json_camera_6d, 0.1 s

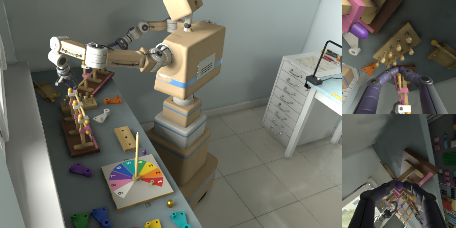R -407 -378 2053, -72 68 -14, 62 73 30, 14, tips 0 -15 146, 0 15 146. L -525 -143 1679, 3 51 86, -96 -23 17, 0, tips 0 7 146, 0 -7 147. Base. Camera 1051, 9 -81 -58
{"right": {"position": [-0.407, -0.378, 2.053], "rotation": [-0.306, -0.130, 0.943, 0.619, 0.725, 0.301], "gripper": 0.014, "thumb": [0.000, -0.015, 0.146], "index": [0.000, 0.015, 0.146]}, "left": {"position": [-0.525, -0.143, 1.679], "rotation": [-0.282, 0.827, -0.486, -0.959, -0.230, 0.166], "gripper": 0.000, "thumb": [0.000, 0.007, 0.146], "index": [0.000, -0.007, 0.147]}, "base": [0.000, 0.000, 0.000]}

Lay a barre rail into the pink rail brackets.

{"right": {"position": [-0.405, -0.376, 2.053], "rotation": [-0.311, -0.124, 0.942, 0.620, 0.725, 0.300], "gripper": 0.000, "thumb": [0.000, -0.010, 0.144], "index": [0.000, 0.007, 0.143]}, "left": {"position": [-0.525, -0.137, 1.686], "rotation": [-0.282, 0.828, -0.485, -0.959, -0.229, 0.167], "gripper": 0.000, "thumb": [0.000, -0.010, 0.137], "index": [0.000, 0.018, 0.133]}, "base": [0.000, 0.000, 0.000]}
